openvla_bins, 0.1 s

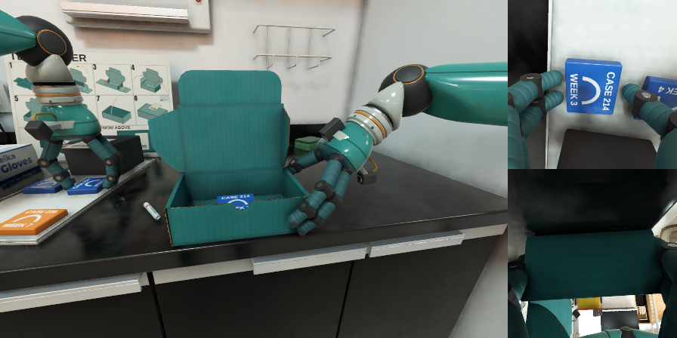R 54 45 324, -73 68 11, 17 34 -93, 112, tips 0 -66 147, 12 61 149, -12 65 148. L -328 24 405, 0 92 39, -99 6 -15, 59, tips 0 39 146, 12 -37 146, -12 -37 147. Base. Head -3 20. Camera 182, 0 -94 -34

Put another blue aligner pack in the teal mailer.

128 128 128 128 128 128 196 128 128 128 128 128 128 128 128 128 128 128 128 128 128 128 73 128 125 128 128 131 128 128 131 128 128 128 128 128 128
